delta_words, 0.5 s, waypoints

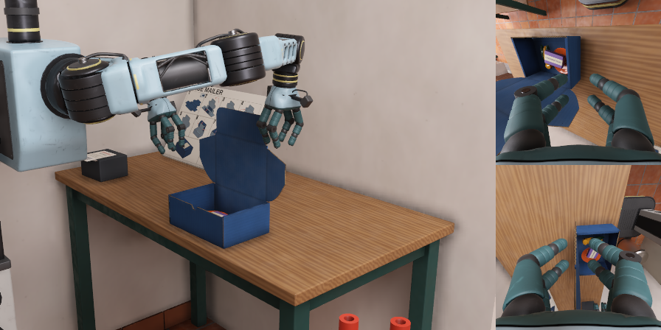R 77 351 1442, -8 100 5, -77 -3 -64, 30, tips 19 -23 131, 19 23 131, -19 23 131, -19 -23 131. L -213 419 1645, 30 91 -29, -60 42 69, 30, tips 19 24 131, 19 -23 131, -19 -23 131, -19 23 131. Base. Camera 611, 0 28 96, 100 0 0

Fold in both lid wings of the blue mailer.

R right 3 away 7 tipaway 1 ccw 3 tipright 1 open 1t500500499i500501500m500500500r500500500 L right 10 up 29 away 68 tipaway 10 cw 45 tipright 26 open 1t500500500i500499500m500499500r500501500 B500500500
